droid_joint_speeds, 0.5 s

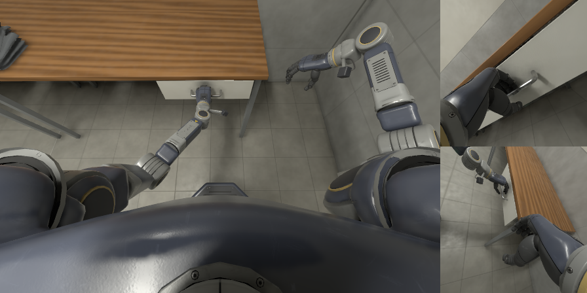R joints 56 66 -68 63 91 -78 -61, 557 -321 878, 0 0 -100, 50 87 0, 61, tips 15 9 124, 21 85 125, 4 85 125, -13 85 122, -28 87 109. L joints 0 25 -37 47 -78 -27 104, 653 63 688, 58 0 -82, -82 0 -58, 27, tips 15 -23 125, 21 -68 126, 4 -60 122, -12 -66 120, -27 -70 110. Torso joints 545. Base. Head 0 69. Camera 88 -1 1380, 36 0 -93, 0 -100 0

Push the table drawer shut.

[0.00, 0.00, 0.00, 0.00, 0.00, 0.00, 0.00, 0.37, 0.000, 0.000, 0.000, 0.000, 0.000, 0.000, 0.000, 0.000, 0.000, 0.000, 0.000, 0.000, 0.000, 0.000, 0.000, 0.04, -0.09, 0.02, 0.15, 0.06, -0.01, -0.14, 0.60, 0.000, 0.000, 0.000, 0.000, 0.000, 0.000, -0.002, -0.018, 0.002, -0.001, -0.009, 0.001, 0.000, 0.000, 0.000, 0.000, 0.000, 0.000, 0.000, 0.00, 0.00]
